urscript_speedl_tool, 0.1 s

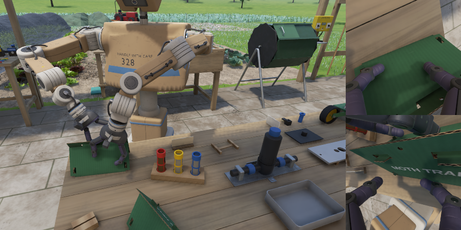R -256 477 681, 61 79 -9, -79 60 -10, 64, tips 0 -44 145, 0 37 146. L -240 495 598, -37 93 1, -93 -37 7, 67, tips 0 43 145, 0 -41 145. Base. Camera 553, 1 46 89, 100 -1 0

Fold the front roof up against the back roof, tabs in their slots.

speedl(in_tool([-0.034, -0.058, -0.095, 0.00, 0.00, 0.00]), a=5) # right
rq_move(117) # right
set_thumb([0.000, 0.000, 0.000]) # right
set_index([0.000, 0.011, -0.002]) # right
speedl(in_tool([0.056, 0.023, -0.088, 0.00, 0.00, 0.00]), a=5) # left
rq_move(115) # left
set_thumb([0.000, 0.000, 0.000]) # left
set_index([0.000, 0.000, 0.000]) # left
set_base([0.000, 0.000, 0.00])
